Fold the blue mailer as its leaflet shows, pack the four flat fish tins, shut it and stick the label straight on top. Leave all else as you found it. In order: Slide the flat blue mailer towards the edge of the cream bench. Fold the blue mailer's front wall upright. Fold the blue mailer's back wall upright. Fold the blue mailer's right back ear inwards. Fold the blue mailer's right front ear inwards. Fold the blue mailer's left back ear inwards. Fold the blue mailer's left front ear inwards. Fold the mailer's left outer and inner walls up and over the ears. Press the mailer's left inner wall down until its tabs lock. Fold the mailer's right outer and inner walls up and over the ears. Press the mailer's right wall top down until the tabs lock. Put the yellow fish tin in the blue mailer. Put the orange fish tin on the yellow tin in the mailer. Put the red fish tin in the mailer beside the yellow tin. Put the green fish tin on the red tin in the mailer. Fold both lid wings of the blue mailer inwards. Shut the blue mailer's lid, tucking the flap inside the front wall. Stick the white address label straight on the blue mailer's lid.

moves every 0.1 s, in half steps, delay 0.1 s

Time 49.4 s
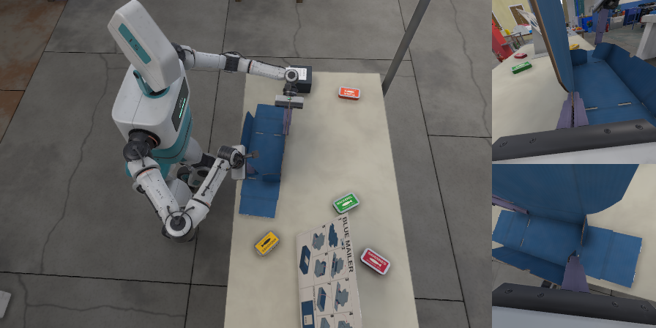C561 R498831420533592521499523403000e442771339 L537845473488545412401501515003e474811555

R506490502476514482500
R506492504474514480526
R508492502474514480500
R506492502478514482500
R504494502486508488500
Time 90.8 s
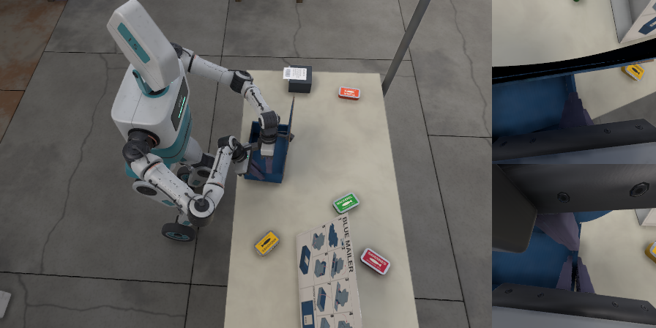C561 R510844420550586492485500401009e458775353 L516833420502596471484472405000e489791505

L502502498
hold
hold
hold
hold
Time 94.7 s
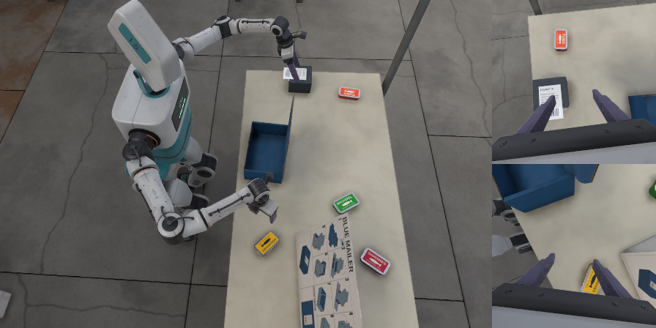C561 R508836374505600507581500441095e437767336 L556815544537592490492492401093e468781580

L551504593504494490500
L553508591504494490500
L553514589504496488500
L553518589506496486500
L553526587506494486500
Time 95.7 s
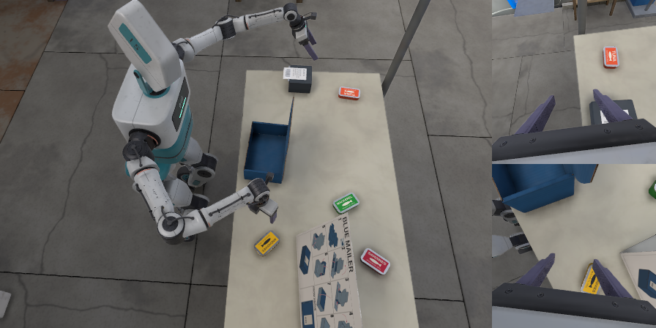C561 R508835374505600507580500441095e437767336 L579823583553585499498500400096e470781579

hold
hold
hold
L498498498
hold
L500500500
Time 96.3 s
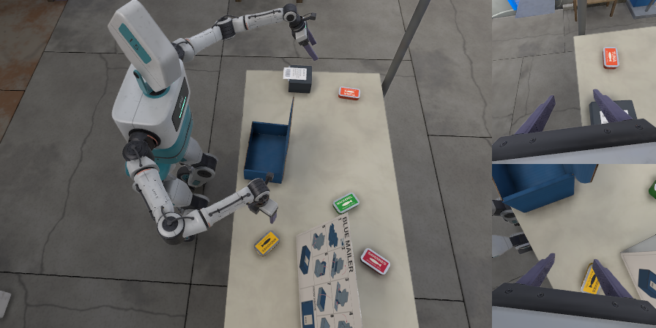C561 R508836374505600507580500441095e437767336 L579823582553585499498500400096e469781579

hold
hold
B504500495
B516500482
R500502498 L502502496 B532499465
L506504494 B543498452
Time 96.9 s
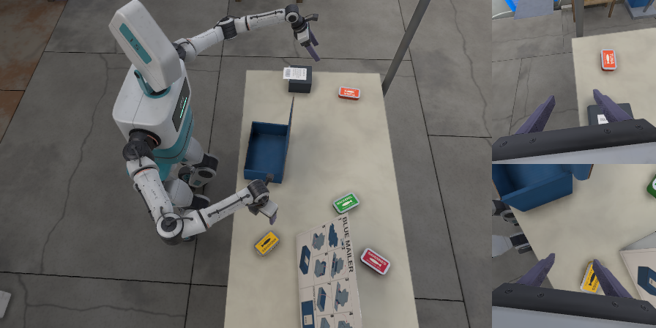C561 R509835369506600507578499438095e436767332 L587822575554584497495500400096e482781574

R502504496 L506502494 B546498449
B540499456
B527499471
L496498504
R500498504 L494496506
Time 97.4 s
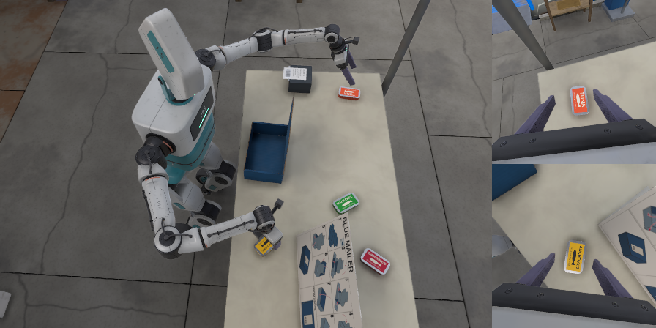C561 R513836348506600506568500426095e435767324 L623823538552585489479500402096e514781556

hold
hold
hold
L500500500
R498498500
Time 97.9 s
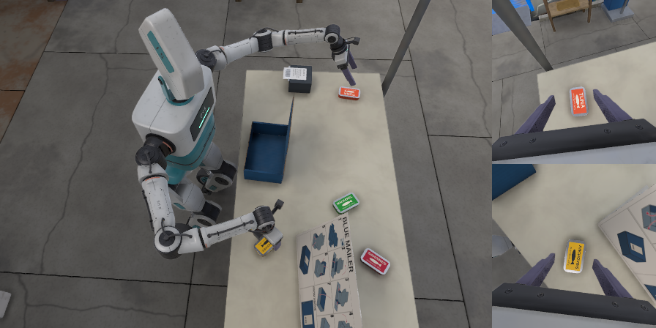C561 R513836349507600506568500427095e436767325 L621823540552585489480500402096e513781557

hold
hold
R500502500 L500508500
R500518498 L502544494
R502538496 L506584490
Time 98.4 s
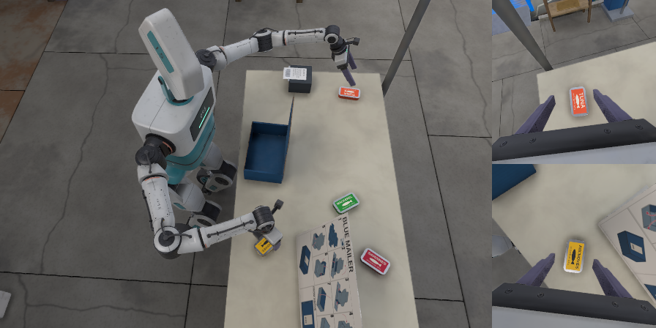C561 R512837349507600506568500427095e436768325 L621827540552585489480500402096e513783557

R504546496 L508598488500502500500
R502548498 L506592490
R500554500 L502578496
R500556500 L500562498
R500536500 L500536500
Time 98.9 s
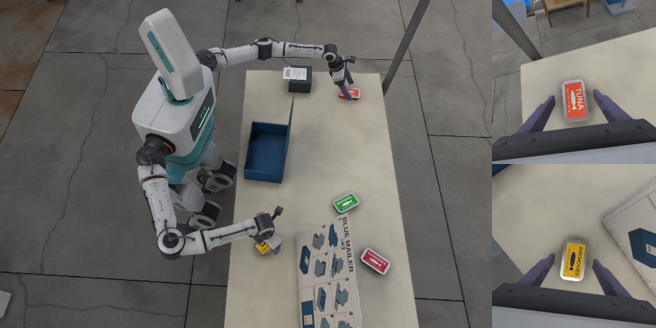C561 R513852348506600506568500427095e437773325 L622850538552585489479500402096e512792554

hold
hold
R500498500500502500493 L500498500500500500493
L500500500
R500500500500500500500
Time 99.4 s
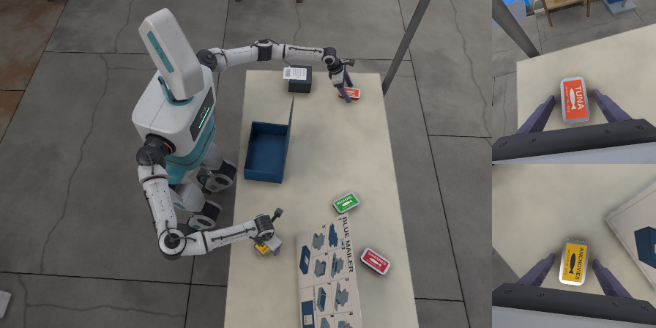C561 R513853348507600506567500426095e437774325 L622852538552585489479500402096e512792553

R500500500
hold
R500500500500500500493 L500500500500500500493
hold
R500500500500500500493 L500500500500500500493
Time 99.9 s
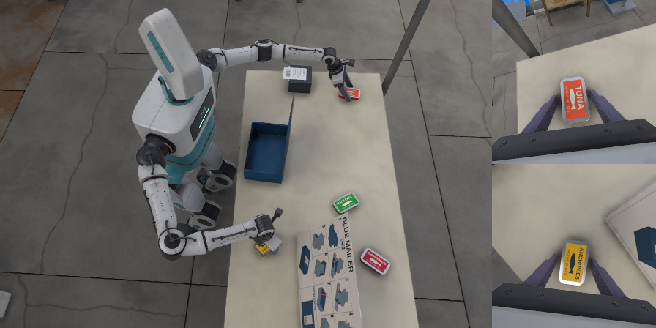C561 R513853348507600506568500426081e437774325 L622852538552585489479500402082e512792553

hold
R500500500500500500493 L500500500500500500493
hold
R500500500500500500493 L500500500500500500493
hold
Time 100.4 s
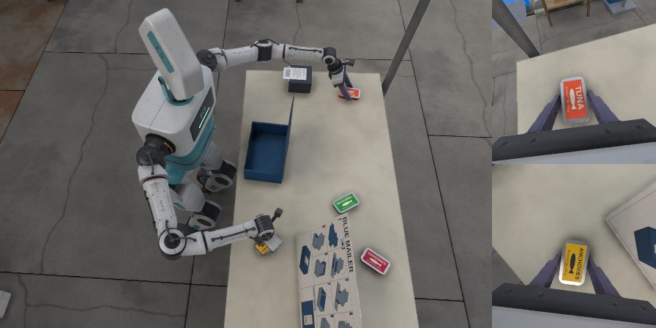C561 R513853348507600506568500426061e437774325 L622852538552585489479500402061e512792553

R500500500500500500493 L500500500500500500493
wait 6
R500498500 L500500502
hold
hold
hold
R500454502 L500454500
R498412508500504500500e496462496 L494412498500500502500
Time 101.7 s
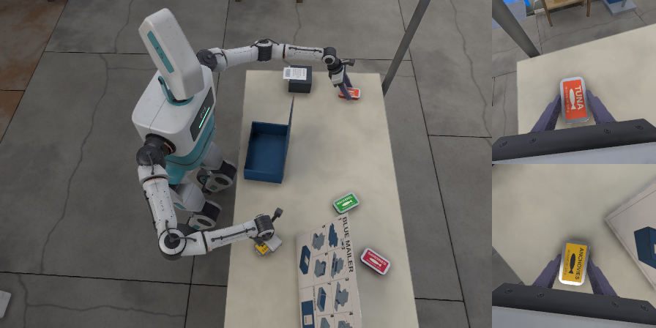C561 R513852348506600506568500426061e436773325 L622851538552585489479500402061e512791554

R492412534500514500500 L470408488502500506500
R487432564500526502500 L444430473502498512500
R487446586500530502500 L424448465502498516500e482474534
R487454596500528502500 L411456459502498518500
R485460600500526500500 L405460457502498518500
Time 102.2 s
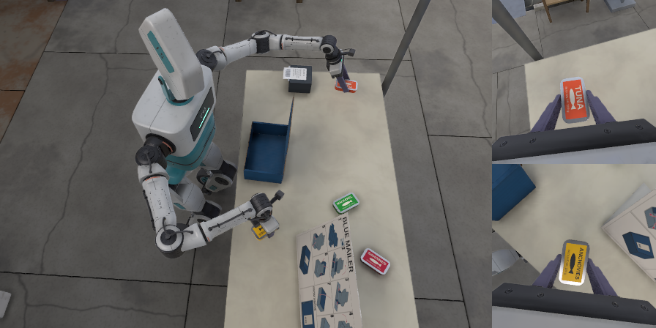C561 R510831364507600504552500415061e440765326 L609830532544589491480500402061e508783562

R487464602500524500500 L405462457502500516500
R489468604502524500500e552474529 L403466459502500516500
R489472606502524502500 L401468459502498516500
R491474606502522500500 L399470461500498516500
R495478606502522500500 L396474463500498516500
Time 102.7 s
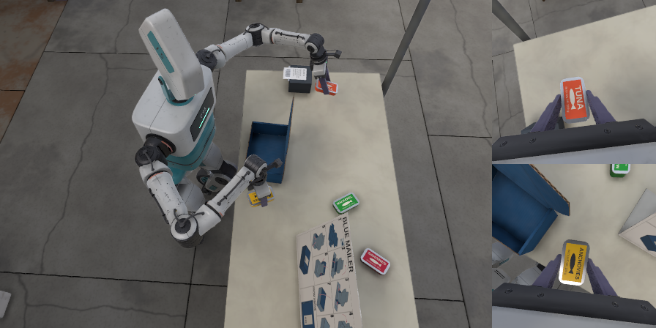C561 R507822393508600502531499405061e455759335 L582820521531595494482500402061e503780568

R499484608502524500500 L394480467502498516500
R503490608500526500500 L392484471502500516500e486486514
R509500608500526500500 L388490479502500516500e480484520
R517510606502528498500 L388500487502498518500e478484520
R527524596502530498500 L390514495502498518500
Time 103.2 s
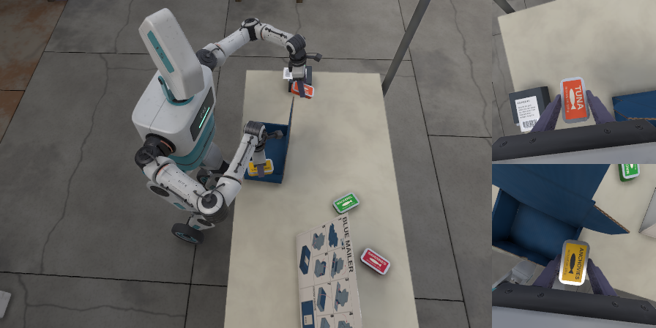C561 R508820423507600500507499400061e475755356 L552816514519598497483500401061e498776573

R537542582502532498500 L398520503502498518500
R535566556502524498500e533528560 L436514505
R528584528502516498500e520536534
R516596510502508498500
R506598500 L500500498500500502500
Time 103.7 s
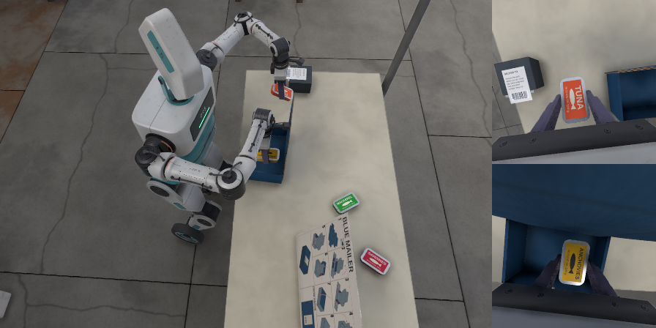C561 R516837439508600498485500401061e484763371 L535819514509600499485500401061e493774577

R500576498
R500548498
R500524498
hold
hold
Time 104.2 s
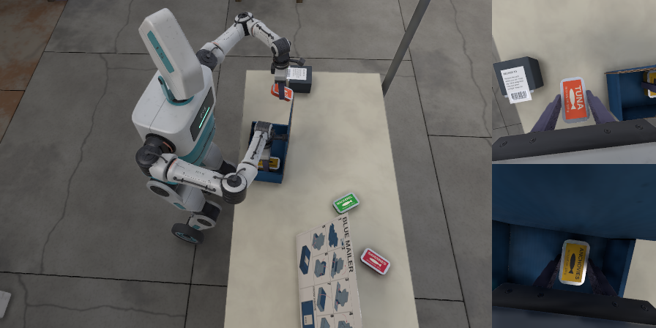C561 R516852439509600499485500401061e484770371 L535819514508600499485500401061e493774577

R500498500
R500500500500500500518
hold
hold
hold
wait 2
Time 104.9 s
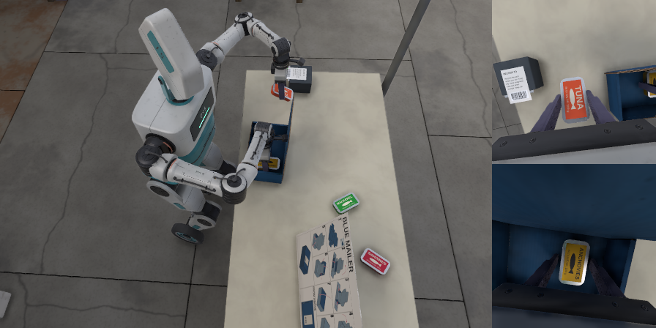C561 R516852439509600499485500401079e484770371 L535819514508600499485500401061e493774577

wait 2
R500458500 L462490468508500510500
R500418500e498452496 L429482437514500520500e581518435
R500406498e496444496 L429482419516500518500e589500423
R498410492 L441488409512500510500e583480415
R494422468498498496500 L453494401506500502500e571466417
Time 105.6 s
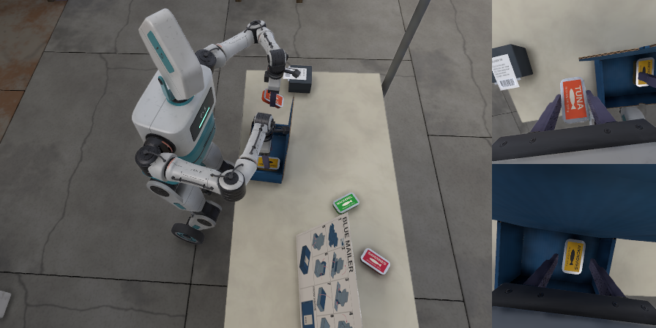C561 R516833438509600499485500401079e483759369 L520816498498600509485509402061e511775561

R489438438496496494500e484476476 L463500396502500496500e561458415
R485452420496496494500e459476431 L471504392498500492500e555448411
R483464410498498494500e449476421 L481510390496502486500e541442409
R481474408498498496500e445486423 L487514390492502480500e531444404
R481482408496498496500e441494429 L495518390490502474500e527460400
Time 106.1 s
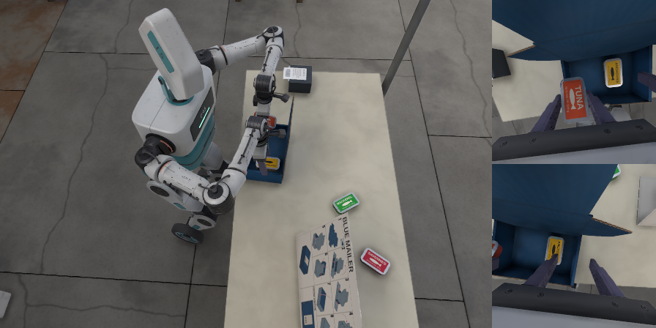C561 R512820417515599496488498401079e471753351 L513818468509599509485511402061e525760535

R483488406496498496500e437500431 L503522396488502470500e519480402
R483496404496498496500e431506433 L509524406486502466500
R481502404496496496500e427508439 L513524418484502464500
R481510406496496496500 L515526432484504466500
R483526412496498494500 L517530448486504468500
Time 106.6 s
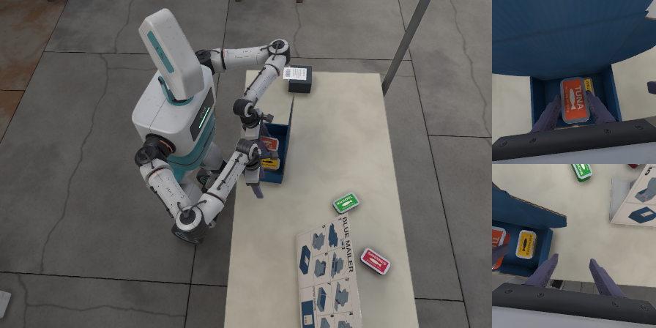C561 R507819390520598494491496401079e450755333 L516825444540592498486504401061e528758510

R485536424494498494500 L515540460488502472500
R493526456496498496500 L508564476492502482500
R498508486 L502582492
L500572500
L500550500e500524498
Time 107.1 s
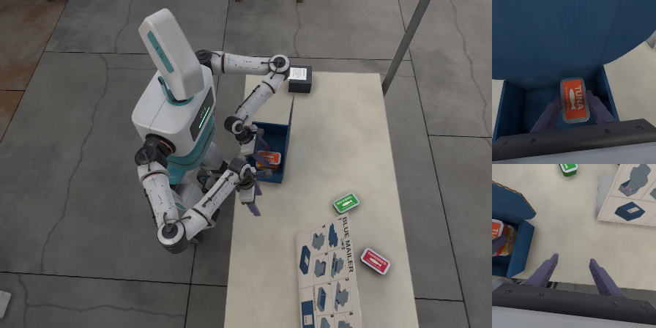C561 R505825379523597492492494400079e441759327 L518842438553585492485500401061e528769501

L500524500
hold
hold
L500500502500500500518
hold
hold
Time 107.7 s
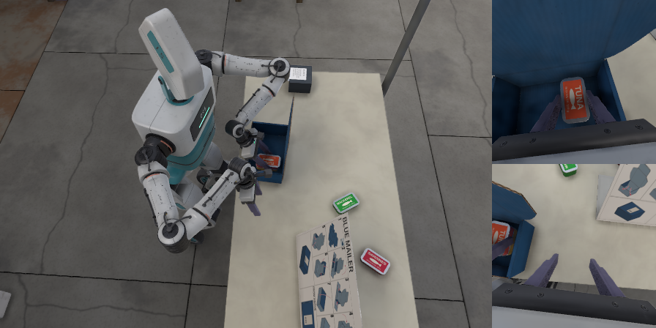C561 R505825379523597492492494401079e441759327 L518845439552585492484500401073e528770501

hold
hold
hold
L500460500
L500422504500500502484
L496420522504500506500
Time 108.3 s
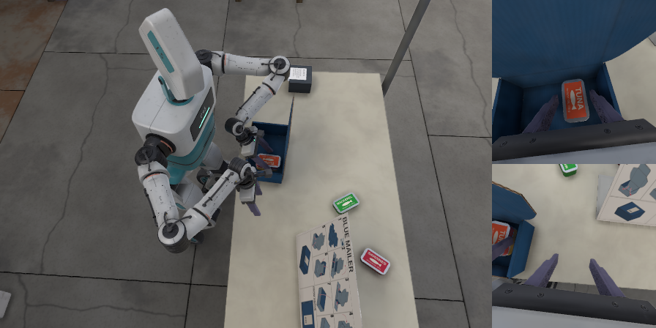C561 R505825379523597492492494401079e441759327 L518837439552585492484500401079e528765503

L495434544508498512460e499454546
L495452566512498518460
L495466584514498524462
L503482590516496524500
L513494592516496524470
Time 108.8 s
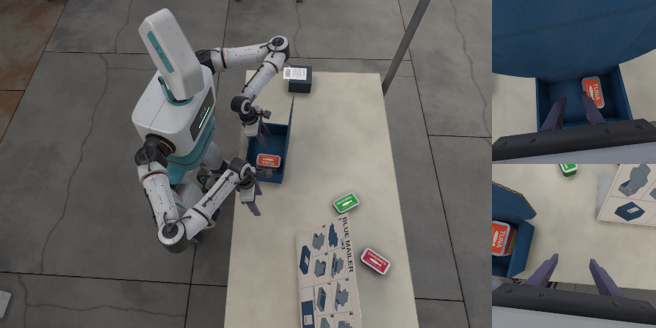C561 R505825380523597492492494401079e441759327 L517824458536593502485508401039e527758523

L519500594516498524500
L523506590516498522462
L519514574512498518500
L513520556510498514500
L508524530e492508518
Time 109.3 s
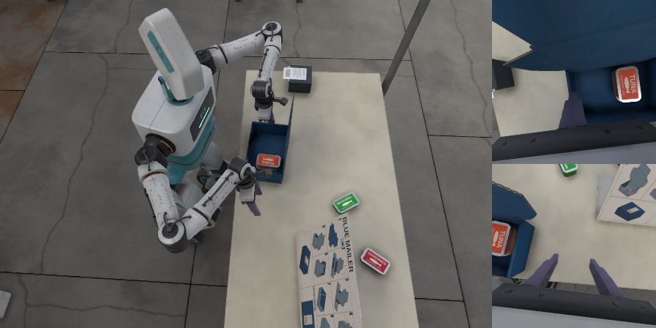C561 R505825380523597492492494401079e441759327 L522827480517598514484516403000e521762545

L502528508e500508500
L500526500e502510496
L500522500e500506498
L500512500e500504498
hold
